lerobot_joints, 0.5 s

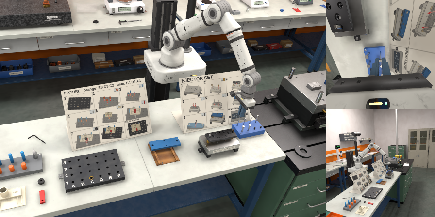R joints -22 42 95 0 43 110, 594 213 117, 0 0 -100, -100 -2 0, 8. Torso joints 562. Base. Camera 1645 -670 1150, -72 29 -63, 32 95 8
{"j1.pos": -21.7, "j2.pos": 41.7, "j3.pos": 95.2, "j4.pos": 0.1, "j5.pos": 43.1, "j6.pos": 110.3, "grip.pos": 7, "t1.pos": 561.9, "forward.pos": 0.0, "left.pos": 0.0, "turn_left.pos": 0.0}

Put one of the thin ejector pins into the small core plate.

{"j1.pos": -14.5, "j2.pos": 38.3, "j3.pos": 89.6, "j4.pos": 0.1, "j5.pos": 52.3, "j6.pos": 103.1, "grip.pos": 0, "t1.pos": 561.9, "forward.pos": 0.1, "left.pos": 0.0, "turn_left.pos": 0.0}
